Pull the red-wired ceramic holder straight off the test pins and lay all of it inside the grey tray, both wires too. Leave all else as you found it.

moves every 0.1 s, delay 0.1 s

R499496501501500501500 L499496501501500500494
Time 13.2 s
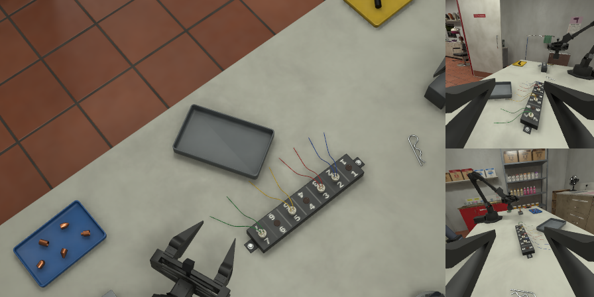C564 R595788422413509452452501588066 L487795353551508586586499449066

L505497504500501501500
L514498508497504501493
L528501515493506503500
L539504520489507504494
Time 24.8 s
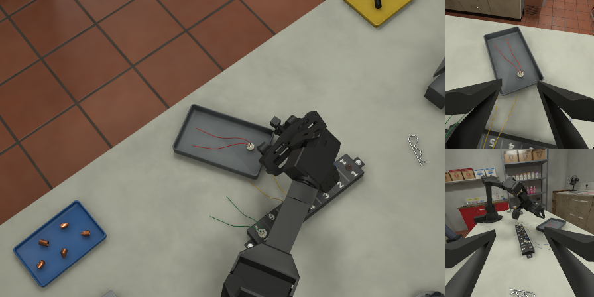C564 R595788422413509452452501588066 L510817410455579541569502572048

done
